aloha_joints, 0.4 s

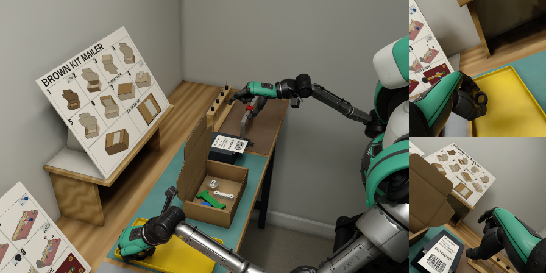R joints 5 41 2 130 32 -50 15, 521 -237 206, 57 13 -81, 79 20 58, 47, tips 15 4 125, 15 89 125, 6 44 74, -10 40 66, -22 39 60. L joints 35 29 -17 78 30 -64 26, 625 294 22, 5 -21 -98, -97 -23 0, 23, tips 15 -20 124, 15 -73 125, 6 -44 75, -10 -40 66, -21 -39 60. Torso joints 304. Base. Camera 205 873 871, 31 -77 -56, -93 -38 1
[0.605, 0.513, -0.291, 1.363, 0.531, -1.110, 0.460, 0.24, 0.015, -0.020, 0.124, 0.015, -0.073, 0.125, 0.006, -0.044, 0.075, -0.010, -0.040, 0.066, -0.021, -0.039, 0.060, 0.079, 0.709, 0.035, 2.261, 0.560, -0.867, 0.258, 0.49, 0.015, 0.004, 0.125, 0.015, 0.089, 0.125, 0.006, 0.044, 0.074, -0.010, 0.040, 0.066, -0.022, 0.039, 0.060, 0.304, 0.000, 0.000, 0.000]

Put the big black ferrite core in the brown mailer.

[0.601, 0.512, -0.292, 1.360, 0.528, -1.104, 0.461, 0.04, 0.016, -0.034, 0.121, 0.016, -0.059, 0.122, 0.006, -0.043, 0.073, -0.010, -0.041, 0.066, -0.021, -0.039, 0.059, 0.079, 0.709, 0.034, 2.260, 0.560, -0.867, 0.258, 0.49, 0.015, 0.004, 0.125, 0.015, 0.089, 0.125, 0.006, 0.044, 0.075, -0.010, 0.041, 0.066, -0.021, 0.039, 0.060, 0.304, 0.000, 0.000, 0.000]
